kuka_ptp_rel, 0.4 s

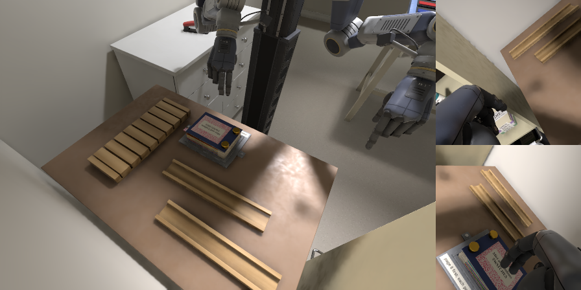R joints -39 0 -19 116 -18 -82 26, 304 63 169, 2 1 -100, 88 48 2, 33, tips 15 23 124, 23 71 126, 6 71 125, -10 40 66, -21 39 60. L joints -31 -29 97 114 58 -88 -42, 229 470 190, 0 -1 -100, -99 -11 0, 63, tips 15 7 124, 15 -99 126, 6 -44 74, -10 -40 66, -21 -39 59. Torso joints 752. Base. Camera 742 383 571, -48 -38 -79, -63 77 1

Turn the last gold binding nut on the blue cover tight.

R: PTP_REL {A1 -0.04, A2 -1.12, A3 -0.13, A4 2.70, A5 -1.20, A6 -2.44, A7 1.17}
R: GRIP(32.7)
L: PTP_REL {A1 0.15, A2 0.03, A3 -0.06, A4 0.08, A5 0.01, A6 -0.04, A7 -0.04}
L: GRIP(62.9)
